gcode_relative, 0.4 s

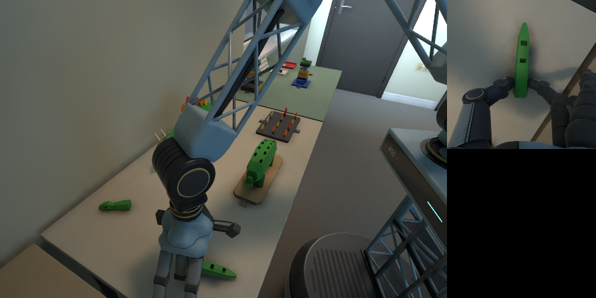R 678 247 32, 0 5 -100, 10 99 4, 22, tips 0 -25 175, 30 115 165, 0 21 177, -30 114 165. Base. Camera 586 510 569, 8 -79 -61, -99 -12 2

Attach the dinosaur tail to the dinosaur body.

G91 G1 X-19.0 Y-36.3 Z33.4 A0.0 B-0.2 C-17.3 S7.8
M100 (thumb) 0.0 1.1 -0.1
M100 (index) 0.0 -9.1 5.7
M100 (ring) 0.0 -9.3 5.9
